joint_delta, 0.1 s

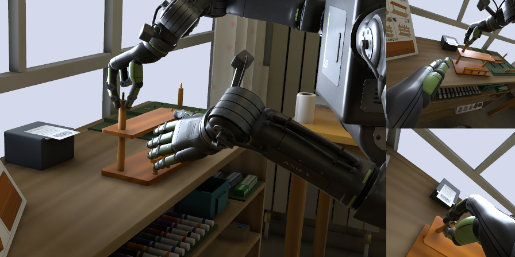R joints 96 21 -97 102 55 -95 106, 521 -59 171, 5 -2 -100, 91 -40 6, 7, tips 15 36 124, 24 56 126, 6 60 125, -10 42 56, -22 42 51. L joints -5 52 11 122 103 -72 21, 336 203 158, -35 -74 -57, -92 37 7, 30, tips 56 -104 74, 27 -144 97, 4 -154 102, -18 -145 97, -40 -123 85. Torso joints 383. Base. Camera 372 1247 469, 0 -97 -26, -100 -1 6

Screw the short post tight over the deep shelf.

R526407460389600398687493t502506498i499495498m500495498r500499501l501499501 L499499500500499501499499t500500501i500500500r500500500l500500499 B500500500
